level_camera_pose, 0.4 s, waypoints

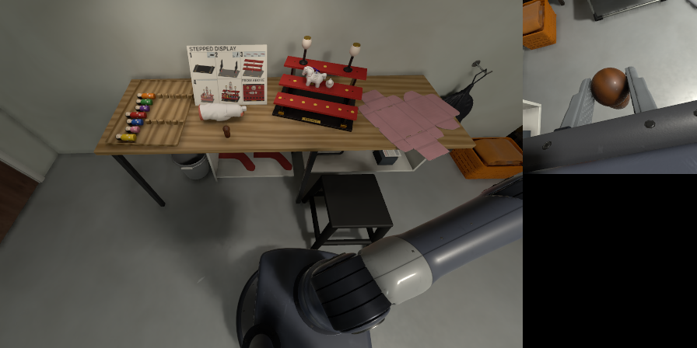R 931 682 297, 76 64 7, 9 0 -100, 38. Base. Head 6 57. Camera 825, 0 84 54, 100 0 0
R733670324576564507509500400038 B500500500 E500500

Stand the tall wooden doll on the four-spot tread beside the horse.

R733670324576564507509500400001 B564587476
